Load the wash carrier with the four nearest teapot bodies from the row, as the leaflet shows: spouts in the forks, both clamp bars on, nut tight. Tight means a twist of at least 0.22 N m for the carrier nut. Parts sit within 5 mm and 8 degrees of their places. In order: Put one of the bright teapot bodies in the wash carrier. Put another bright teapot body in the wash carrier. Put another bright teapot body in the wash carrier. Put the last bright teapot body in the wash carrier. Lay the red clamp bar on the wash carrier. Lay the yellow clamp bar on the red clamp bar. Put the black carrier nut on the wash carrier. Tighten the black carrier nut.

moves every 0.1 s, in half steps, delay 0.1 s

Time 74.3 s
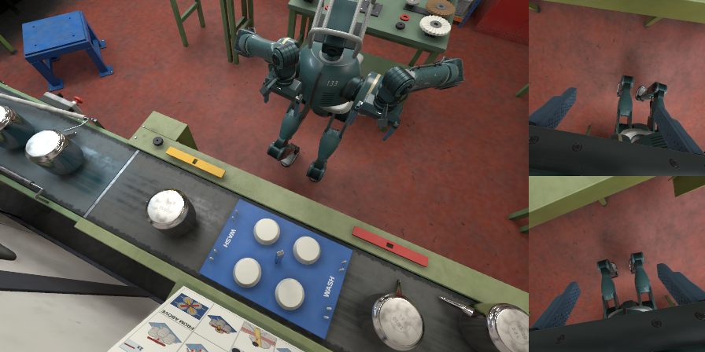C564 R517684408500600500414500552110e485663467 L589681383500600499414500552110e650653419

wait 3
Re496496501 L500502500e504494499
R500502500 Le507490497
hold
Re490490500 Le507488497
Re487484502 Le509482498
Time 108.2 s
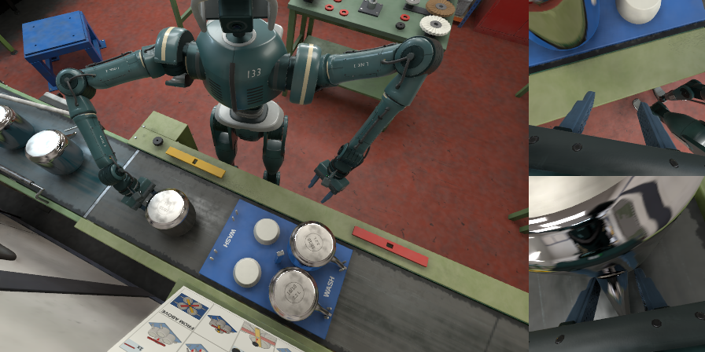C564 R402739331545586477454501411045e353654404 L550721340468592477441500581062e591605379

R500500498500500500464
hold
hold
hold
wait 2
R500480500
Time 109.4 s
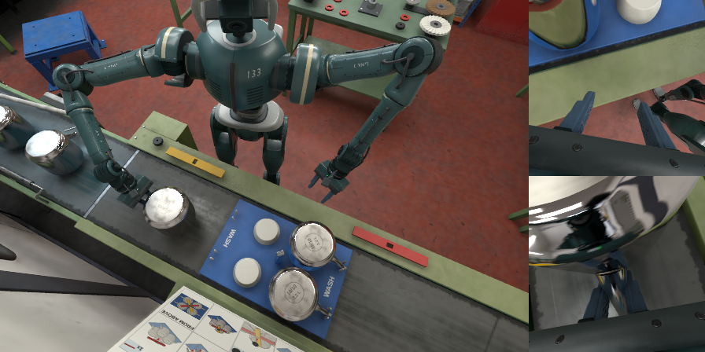C564 R404729330544587478454501411021e352650405 L550721340468592477441500581062e591605379

R585442437
R594450433498498498500
R599462429
R599472427496498497500
R602486426497496495500
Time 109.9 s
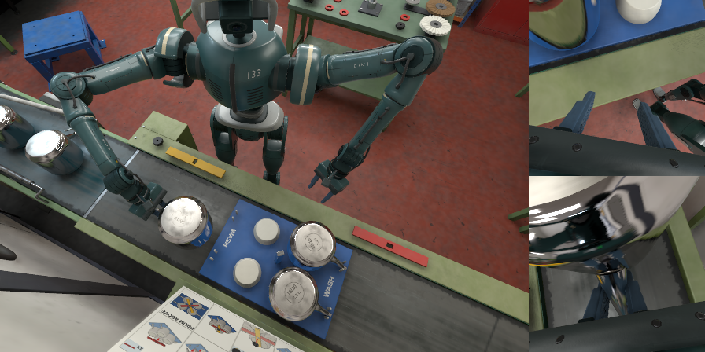C564 R428715312544587479455501411021e367643381 L550721340468592477441500581062e591605380

R602500426
R602512426
R599518427496498497500
R592522432
R583524438
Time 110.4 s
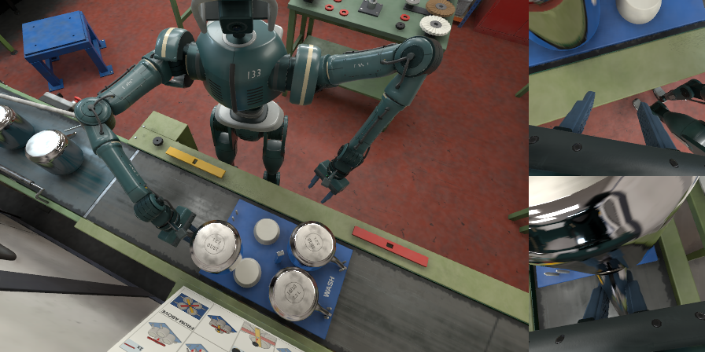C564 R455717293545587480458501409021e391649362 L550721340468592477441500581062e591605380

R564520451
R543514467498498498500
R520506481
hold
hold
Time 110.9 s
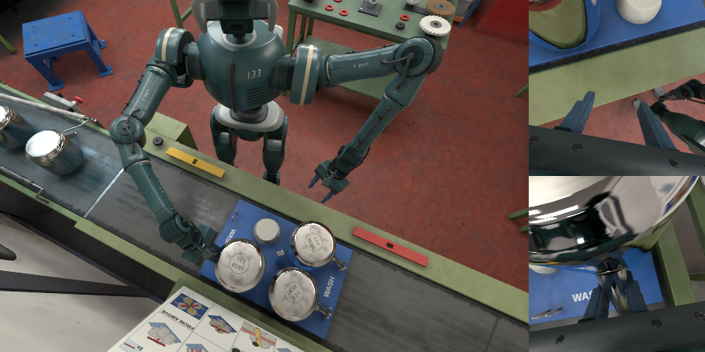C564 R467721284546587480458501409021e405654357 L550722340468592478441500581062e591605380

hold
hold
R509514496496500497500
R518530493
R517538495496500497500
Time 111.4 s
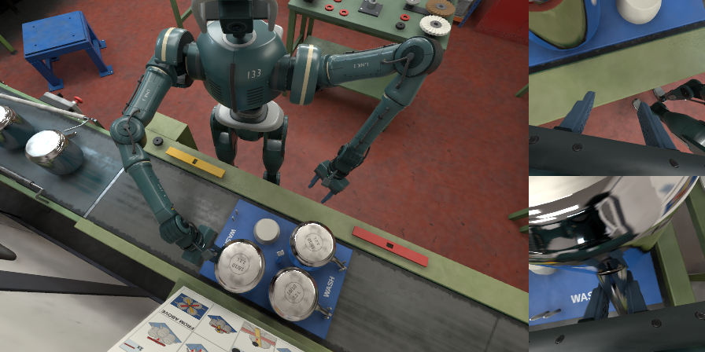C564 R467722283546586479458500409021e405655357 L550721340468592477441500581062e591605380

R509536496
R502536500
R498534500
R498534500
R500532500500500500523
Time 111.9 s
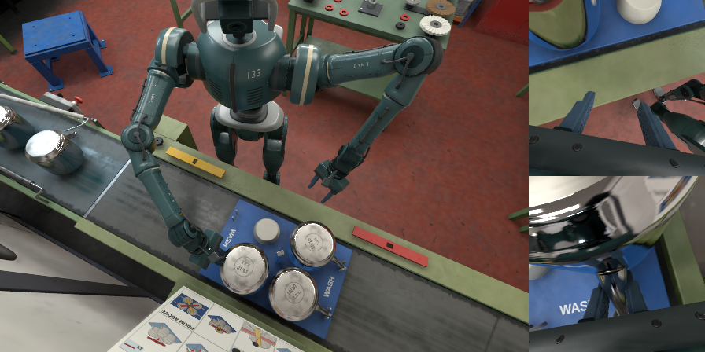C564 R470734282546586478458499409021e410663357 L550721340468592477441500581062e591605380

R502520502
hold
hold
R498502500
hold
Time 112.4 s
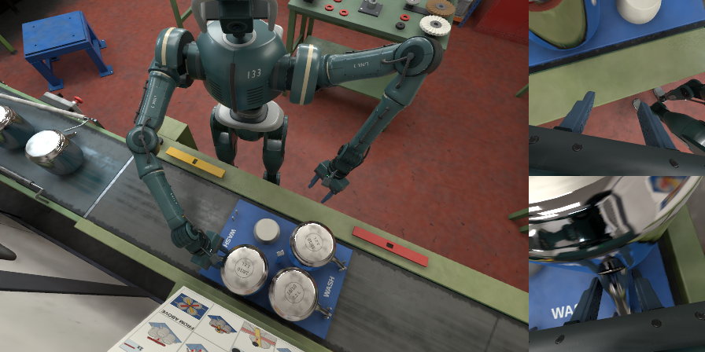C564 R470737283546586478458499409044e411665357 L550721340468592477441500581062e591605380

hold
hold
R491482504
R480464510
R467442514
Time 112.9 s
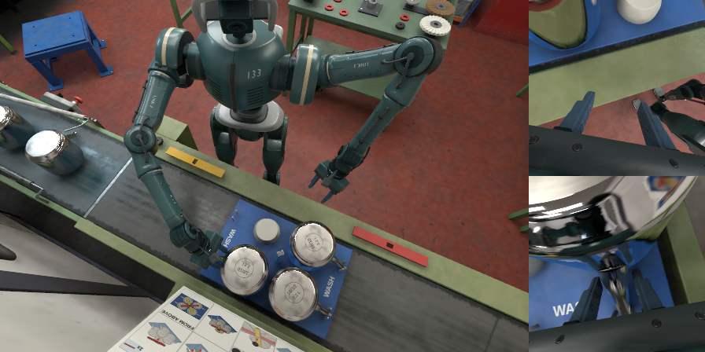C564 R468734283546586478458499409044e407662357 L550722340468592478441499581062e591605380

R464436520
R475454514e460478509
Re480518508
Re493544507
Re494548509
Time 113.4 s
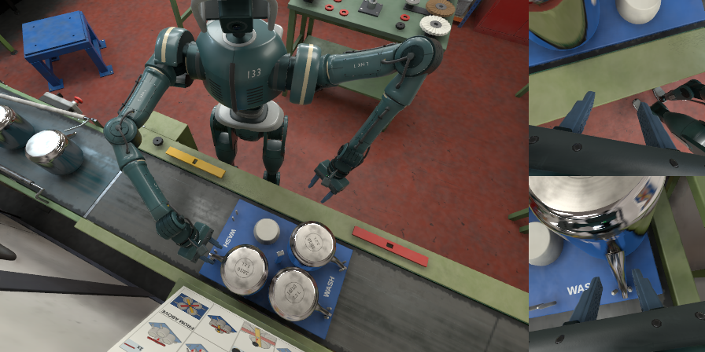C564 R463725286546586478458499409044e398660360 L550722340468592477441500581062e591605380

Re496548511
Re500548510
Re506550509
Re510548510
Re512546510
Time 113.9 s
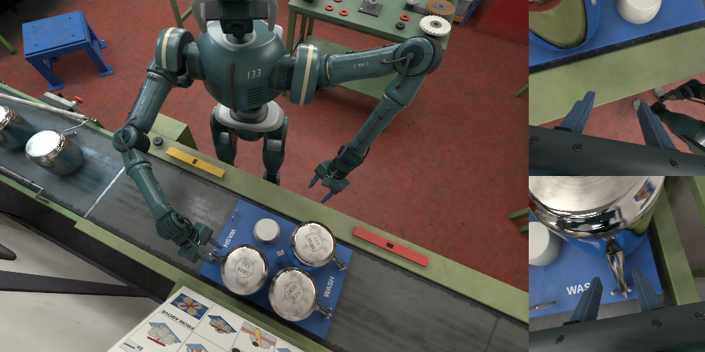C564 R463725286546586478458500409044e399673362 L550721340468592478441500581062e591605380

Re514544511
Re520546512
R502500500e524544511
Re528542512
Re530540512
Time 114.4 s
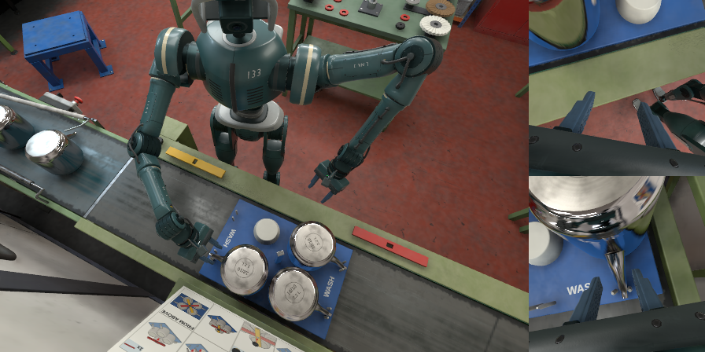C564 R463725286546586478458500409044e403682365 L550721340468592477441500581062e591605380

Re535538511
Re539536511
R497500506500500500506e534534515
R472490531500504502500e492540529
R444482559502510502500e449546545
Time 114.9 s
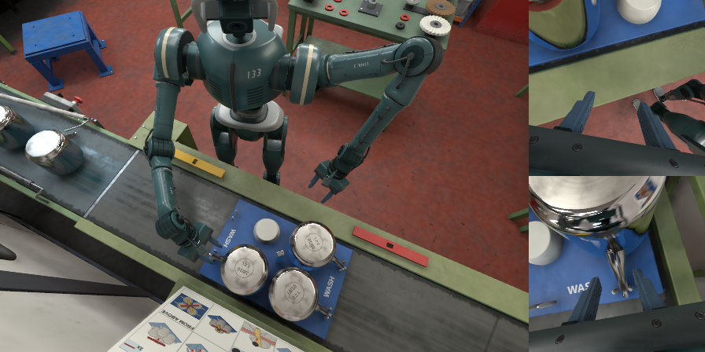C564 R462725287546586478458500409050e412692368 L550721340468592478441499581062e591605380

R423484581502514502500e422552565
R421494593502514500500
R418500598502514502500
R418502600502516502500
R420502601502516500500
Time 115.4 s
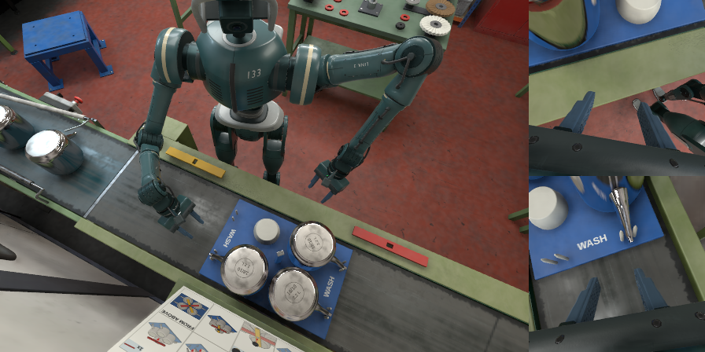C564 R442722309541587472447499415050e394704385 L550721340468592478441499581062e591605380

R418502600504514501500
R416500598504514501500
R415500594504516501500
R411500593504516501500e442490611
R407500590504516503500e448482614
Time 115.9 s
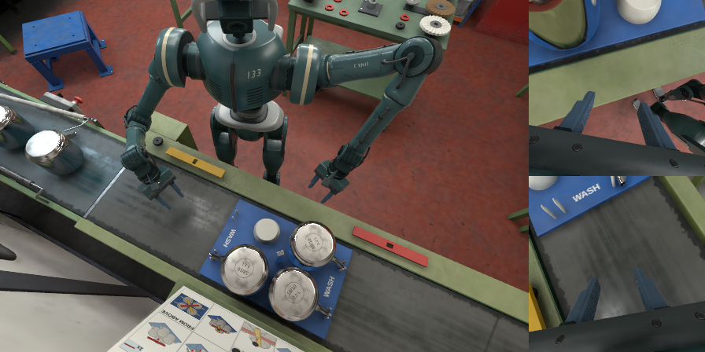C564 R420722334536588468434499424050e377708411 L550721340468592477441499581062e591605380

R404500586504516503500
R403500581502516500500
R401500581502516500500
R399500579502516500500e493474609
R400500577504516503500e512486596
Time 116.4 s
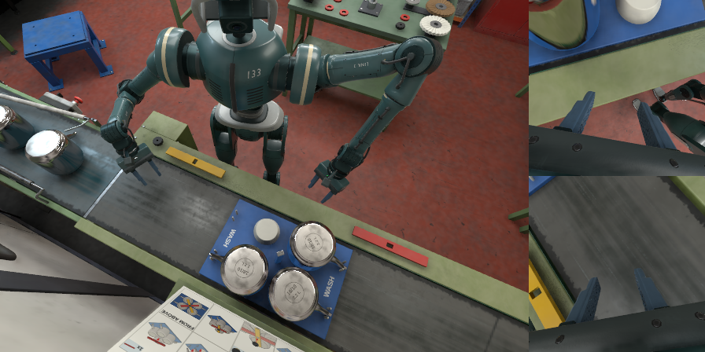C564 R392722358529589464423499436050e366700447 L550721340468592477441500581062e591605380

R398500576504516501500e524494586
R396500576504516501500e523486580
R396502578502516500500e525488570
R398502578502516502500
R398502578504518501500
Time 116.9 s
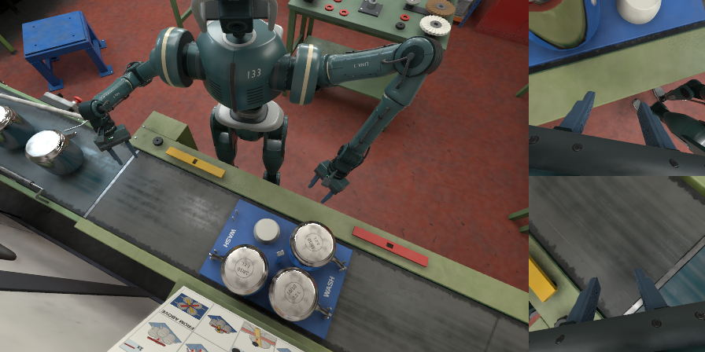C564 R365722378522590462414499448050e373698467 L550721340468592477441500581062e591605380

R398500576504518501500
R398500576502516500500
R398502576502516500500
R396502578504518501500
R396502576504518501500
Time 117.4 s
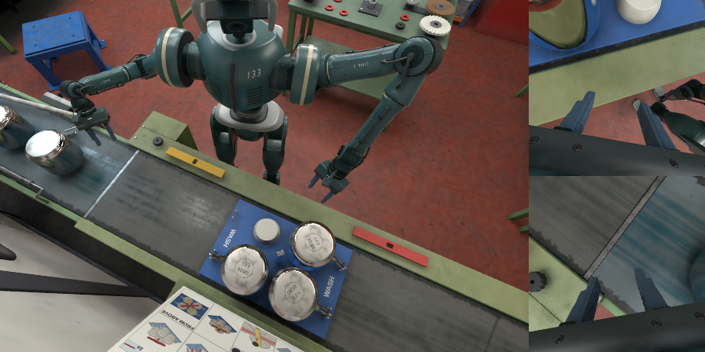C564 R338722399515591462407500462050e376695474 L550721340468592477441500581062e591605380

R396500576502518500500
R396500576502516502500
R396502576502516502500
R391502569504518501500
R388502554504518501500
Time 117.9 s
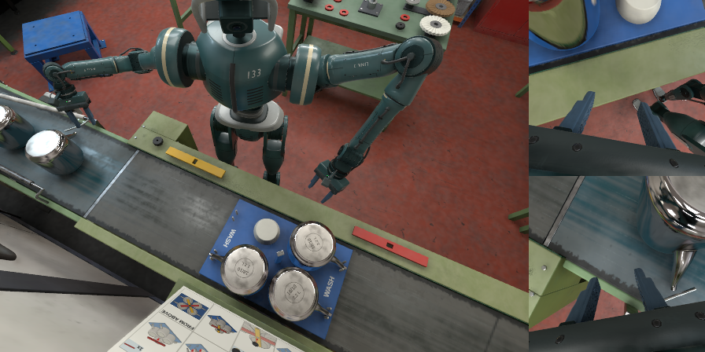C564 R314722417510592461403500475050e373691474 L550721340468592477441500581062e591605380

R391500516502514500500
R402500479500512500500
R431500458
R459500460502504502500
R481500474
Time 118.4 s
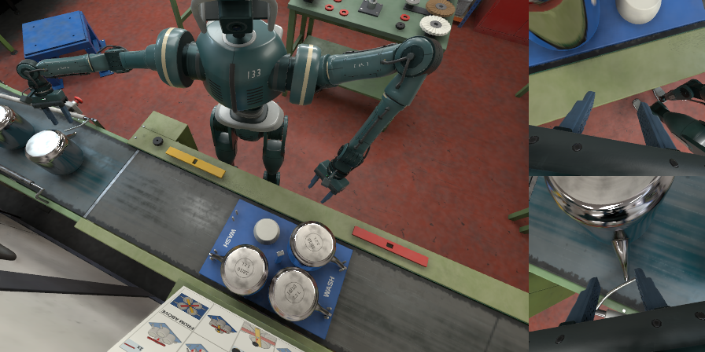C564 R290722416506592462401501485050e358678461 L550721340468592477441500581062e591605380

hold
hold
hold
R500514488498504502500
R501530476494508501500
R503548464490510498500
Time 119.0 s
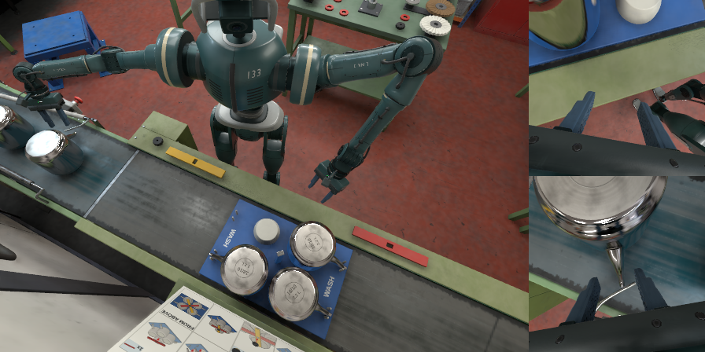C564 R290723413504592461401499487050e358679460 L550721340468592477441500581062e591605380

R502554460490510498500
R502552466490508500500
R501542476490506500500
R501536482490502500500
R501530486490500500460
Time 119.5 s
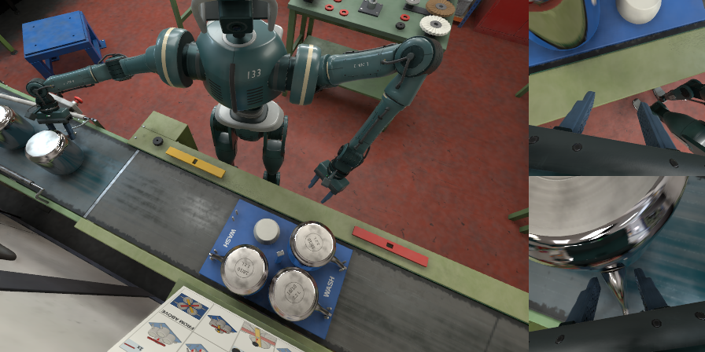C564 R290735406502589454400499493050e359684457 L550721340468592477441500581062e591605380

R502520492494500501460
R498508498498502500460
R498502498500500500463
R498498498
hold
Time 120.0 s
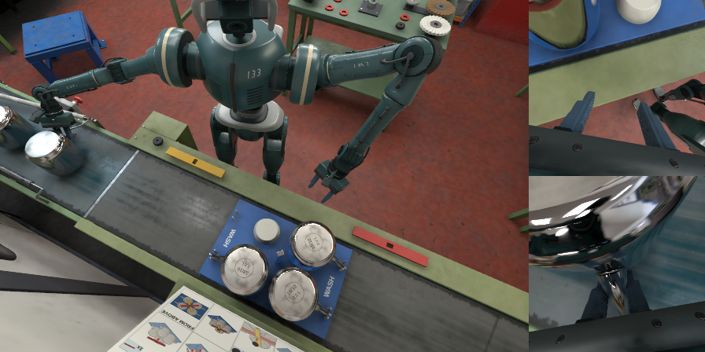C564 R290739404503587450400499493021e360686455 L550721340468592477441500581062e591605380

hold
hold
R500480498
R502460498
R511440494498498502500
R529438487498494500500e509502518
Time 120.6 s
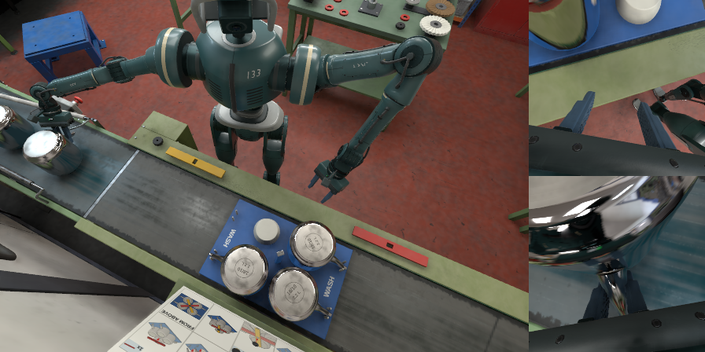C564 R290734404502587451400499493021e360685458 L549721340468592477441500581062e591605380

R560452473498484500500
R587472460496476499500
R607484453496472499500
R613484450496472497500
R618484449498470498500
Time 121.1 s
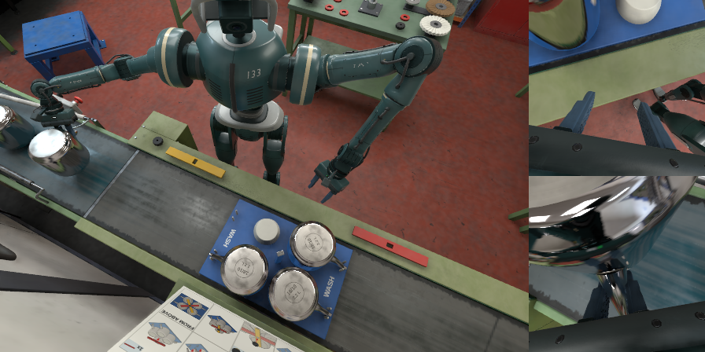C564 R307726396509587452402498479021e364689463 L550721340468592477441500581062e591605380

R618486447496470497500
R618486447496470497500
R618486449496470497500
R618484449496468497500
R618484447496468497500
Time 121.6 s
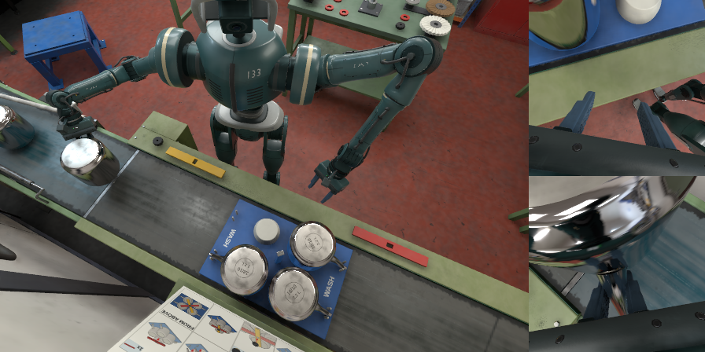C564 R340722381522587457413498451021e368693465 L550721340468592477441500581062e591605380

R616484449498470498500
R616484449498470498500
R618484449496470497500
R618484449497470495500
R616484449497470495500e472488444
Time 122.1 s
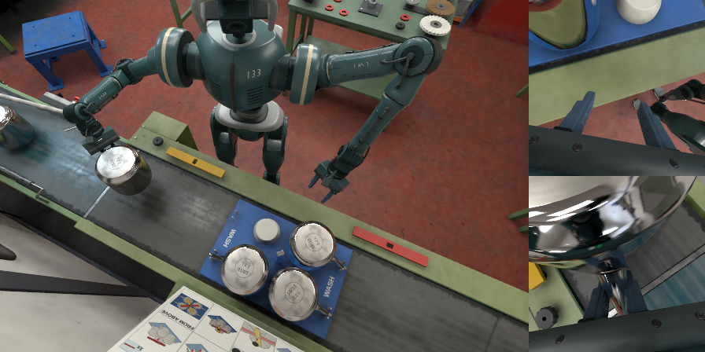C564 R370719368533587465429499430021e363690457 L550721340468592477441500581062e591605380

R612484448496470497500e470484433
R605484453496472497500
R593486459499476496500
R569488468499482496500
R549490477497488495500
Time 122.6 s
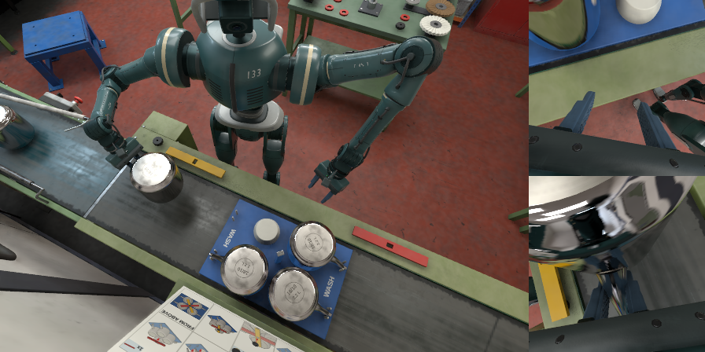C564 R396716356541588475448500414021e356685440 L550721340468592477441500581062e591605380

R525494486497494495500
R509496494
hold
hold
hold
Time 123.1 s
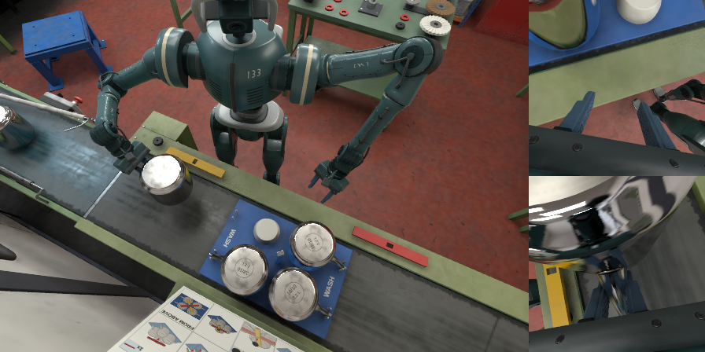C564 R401715354543587476452499412021e356687437 L550721340468592478441500581062e591605380

hold
R500496500496500497500 B500502499
B501506497
B501511495
B502515493
B503519491
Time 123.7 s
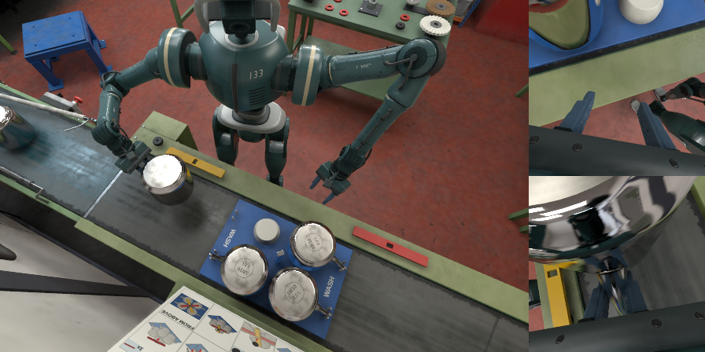C564 R404715354543586474451499413021e360687438 L552721338468592478442500582062e594605377

B503522488
B503526486
R502498498 B504529485
B505532484
R502498498 B505534483
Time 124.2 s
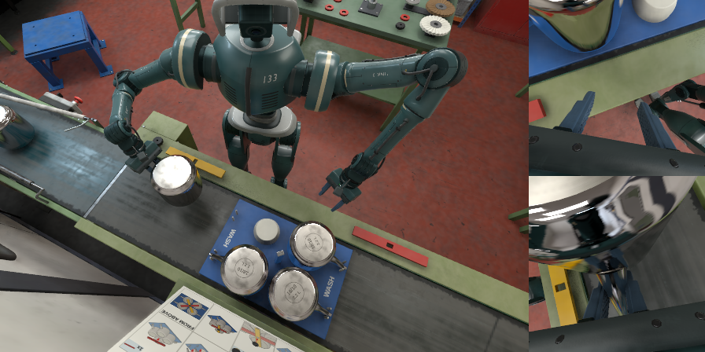C564 R412715354542586472447498415021e370687440 L559721331467592479446500584062e602605370

B505536482
B505537481
B505539480
B505540480
B506540480
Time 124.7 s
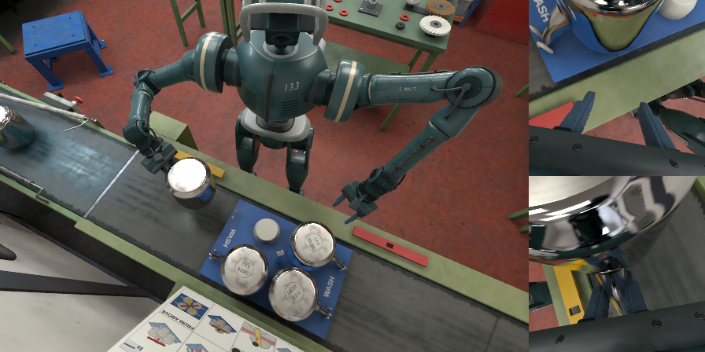C564 R426715352540586469440499420021e393687441 L572721319466592482453500588062e618605353

B506539480
B506538480
B505538481
B505536482
B504533483
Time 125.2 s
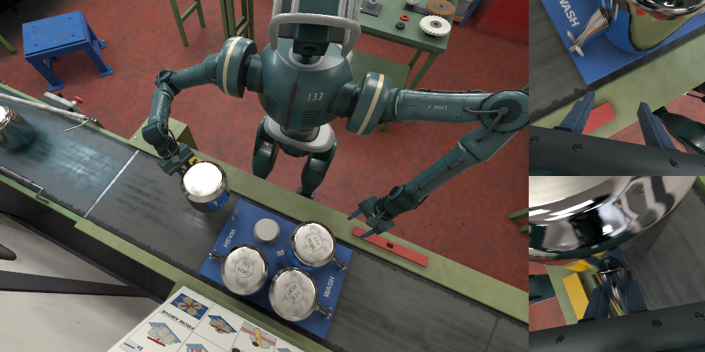C564 R440715350537586466435498424021e413687441 L583722306464592484459499591062e631605337

B504531484
B504527486
B504525488
B503521490
B502517491
